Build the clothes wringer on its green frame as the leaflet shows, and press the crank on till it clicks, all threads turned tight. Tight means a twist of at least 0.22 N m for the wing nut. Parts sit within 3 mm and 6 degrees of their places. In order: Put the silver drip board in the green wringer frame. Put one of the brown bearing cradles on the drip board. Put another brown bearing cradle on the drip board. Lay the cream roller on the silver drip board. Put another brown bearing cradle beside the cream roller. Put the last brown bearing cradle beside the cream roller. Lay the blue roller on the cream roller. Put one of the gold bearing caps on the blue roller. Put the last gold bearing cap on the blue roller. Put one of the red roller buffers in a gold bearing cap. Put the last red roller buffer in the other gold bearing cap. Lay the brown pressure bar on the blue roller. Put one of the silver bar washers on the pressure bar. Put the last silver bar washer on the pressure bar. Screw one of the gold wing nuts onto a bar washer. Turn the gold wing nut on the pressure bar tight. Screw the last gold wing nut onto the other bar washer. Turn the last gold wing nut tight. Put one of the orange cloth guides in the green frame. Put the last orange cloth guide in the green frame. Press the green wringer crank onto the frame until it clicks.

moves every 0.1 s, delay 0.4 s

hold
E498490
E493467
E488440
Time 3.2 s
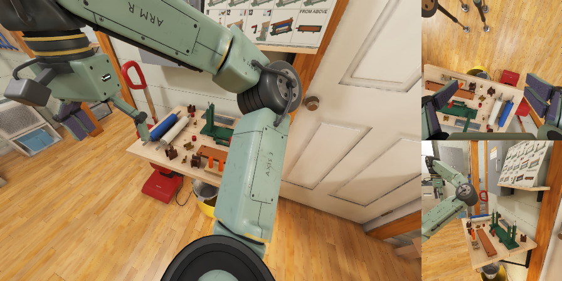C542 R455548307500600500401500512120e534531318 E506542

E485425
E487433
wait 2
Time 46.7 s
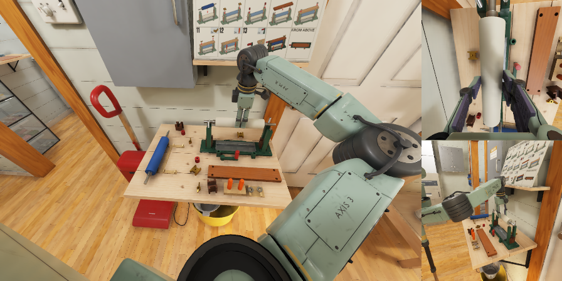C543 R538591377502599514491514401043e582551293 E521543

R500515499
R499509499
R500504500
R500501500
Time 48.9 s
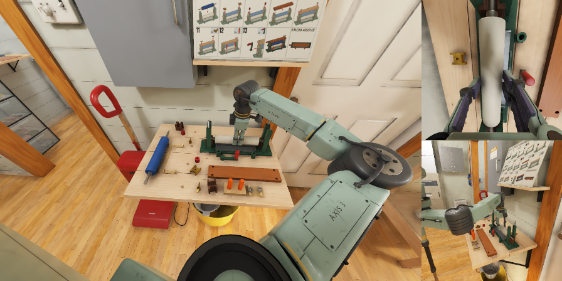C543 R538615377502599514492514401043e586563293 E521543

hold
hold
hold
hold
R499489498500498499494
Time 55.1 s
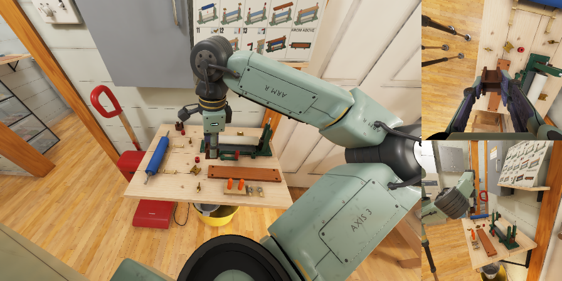C543 R507579329501600500483500599034e583547289 E521543

R496492560504462497500e475495525
R496495562504462497500e473502529
R496503561504463497500
R496511554503466497500
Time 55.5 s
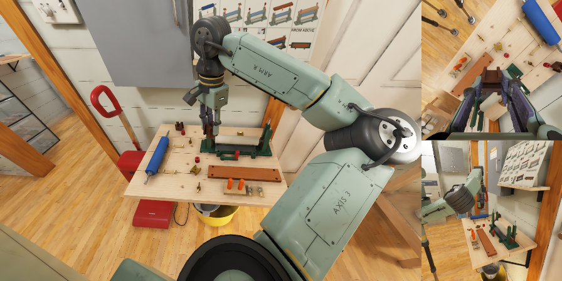C543 R506573345500600504439497579034e577545297 E521543

R496518536503474497500
R498523517503484498500e499507504
R500525506502492499500e507501495
R500522501e507501495
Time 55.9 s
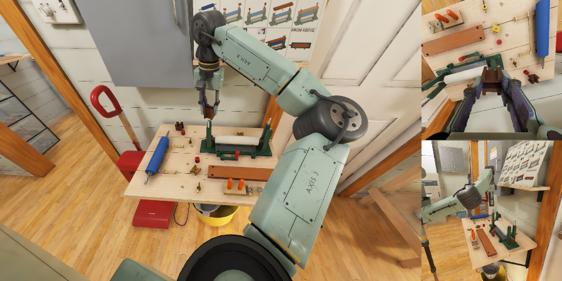C543 R505572373501600508404499529034e566546309 E521543

R499517500
R500512500
R501507500
R500504499
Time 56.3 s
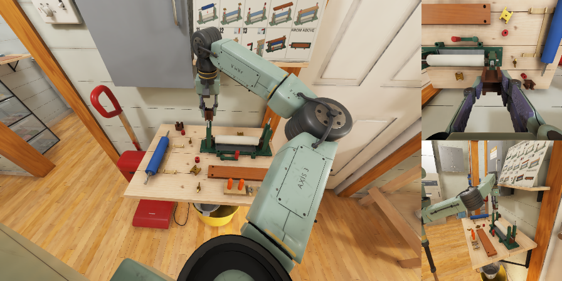C543 R504580380502599510400501509034e563549313 E521543

hold
R500500500
hold
hold
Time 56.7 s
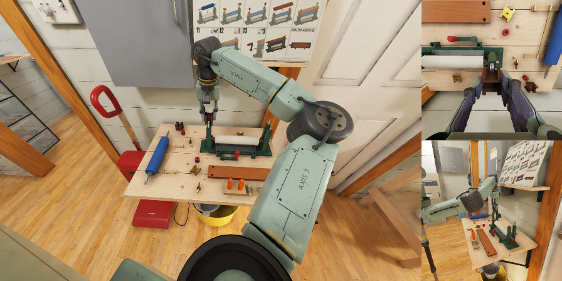C543 R504586380502599511400501508034e565550312 E521543

hold
R500502500
R499504501500501500500
R500505501
R500506501
R500507500
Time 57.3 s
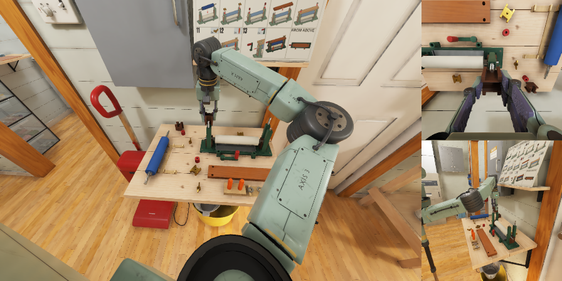C543 R504586380502599510400501508034e565550312 E521543

R500508500
R500512500
R500518500
R500527500
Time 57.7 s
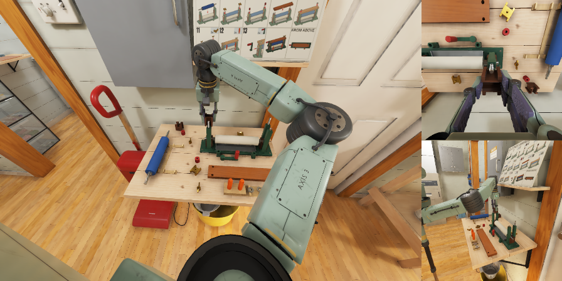C543 R504588381502599510400501509034e565551313 E521543

R500531500
R500529500
R500524500
R500517500
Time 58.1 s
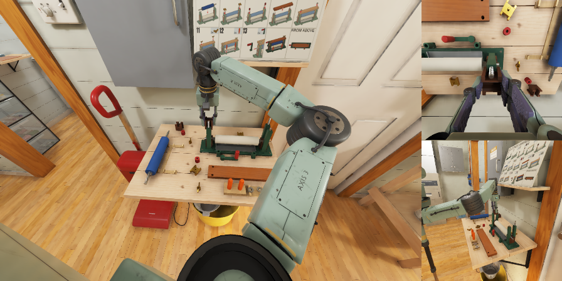C543 R504593381502599511400501509034e566554313 E521543

R500510500
R500506500
R500504500
hold
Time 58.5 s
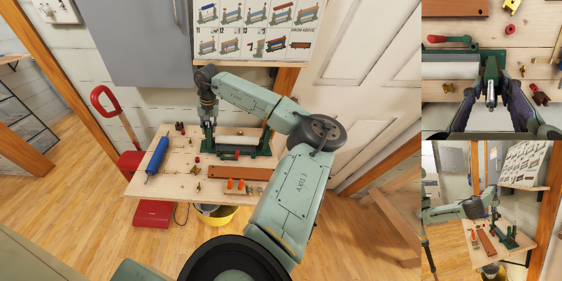C543 R504605380502599511400501509034e568560313 E521543

hold
R500500500500500500510
R499500500500500500505
hold
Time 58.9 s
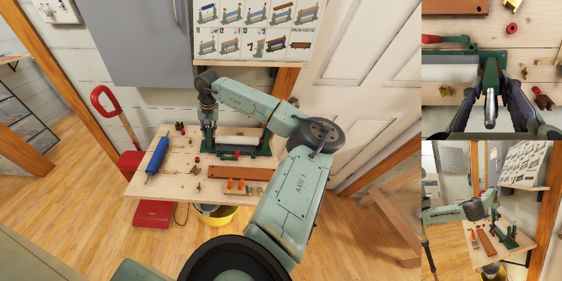C543 R504609381502599511400501509034e568561313 E521543

hold
hold
hold
hold
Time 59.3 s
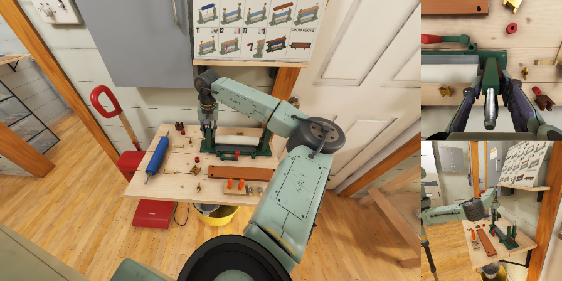C543 R504609381502599511400501509038e568561313 E521543

R500492499
R500482498500500500507
R500473496
R500468493
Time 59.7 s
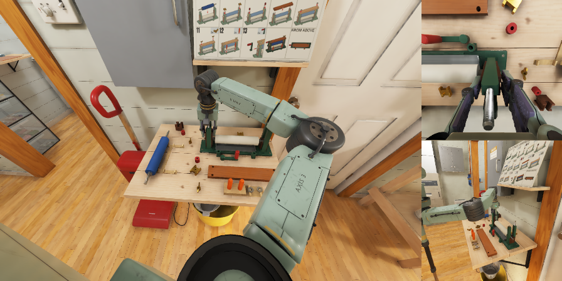C543 R504609381502599511400501509039e568561313 E521543

R501462486500501501500
R500459478500503503500
R497459470500511511500
R493462465499520520500
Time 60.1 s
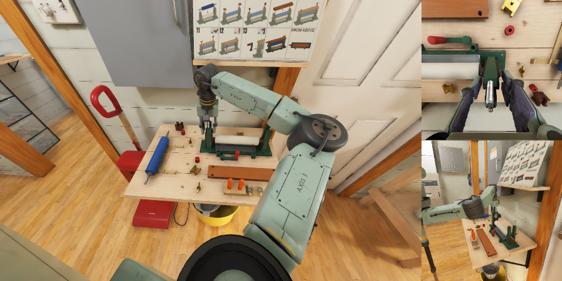C543 R504602380502599511400501509043e568558313 E521543

R488474467497525524500
R483487472494526525500
R478500481491527525500
R475509489489527524500
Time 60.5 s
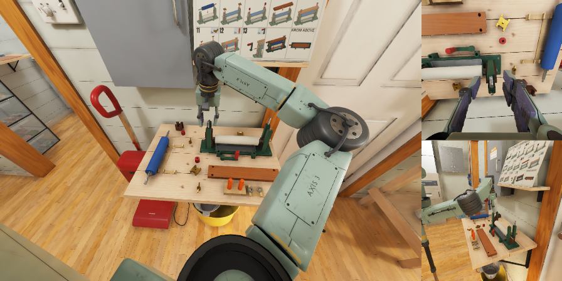C543 R503585371495599512402494516046e571551307 E521543

R471518498486528523500
R468525507484528521500
R466529519482527519500
R465532530481526517500
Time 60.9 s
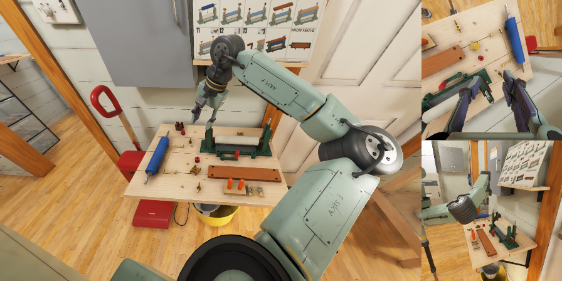C543 R496579359466593513422464551046e581557298 E521543

R467533542481524513500
R471531549483520509500
R476529553485517507500
R482525554487514505500
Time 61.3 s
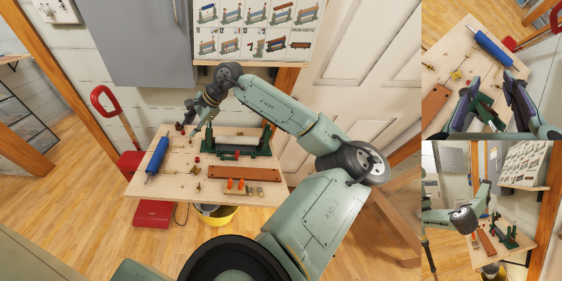C543 R484588362444582512462461584046e583567299 E521543

R486524559489512504500
R489523559492510502500
R492522557494508501500
R495519550496506500500
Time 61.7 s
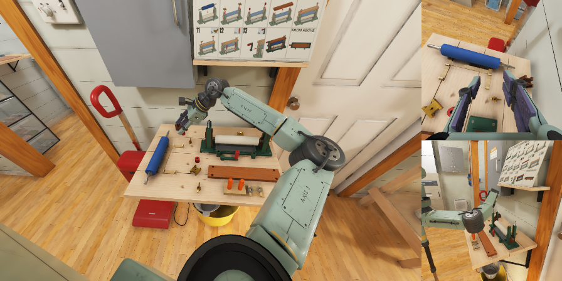C543 R472600381436576510494482598046e573574311 E521543

R498514538498504500500
R499510527499503500500
R500506517
R500504510500501500500
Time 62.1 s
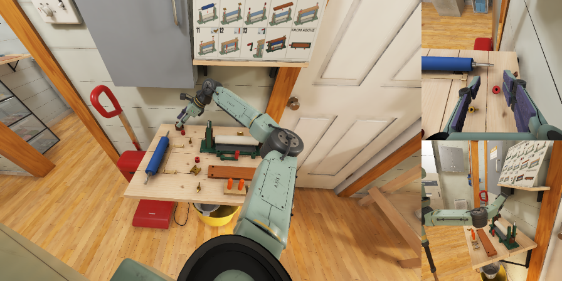C543 R467610405433574508509497600046e555578324 E521543

R500502506
R500502504
hold
hold
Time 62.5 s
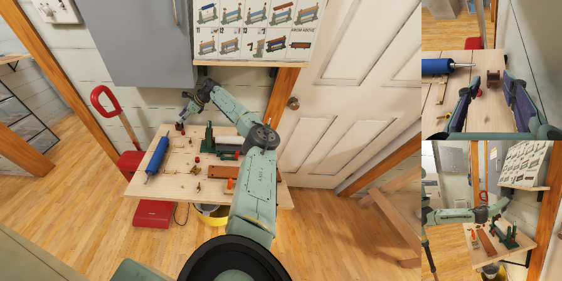C543 R466614417433574508513500599046e544579330 E521543

hold
R496508500500500499500
R492517499
R490522499
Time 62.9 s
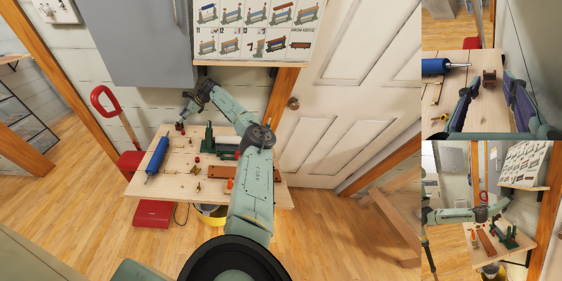C543 R467615419433574509513500599046e542580331 E521543

R491522500
R492517501
R495512501
R497507500
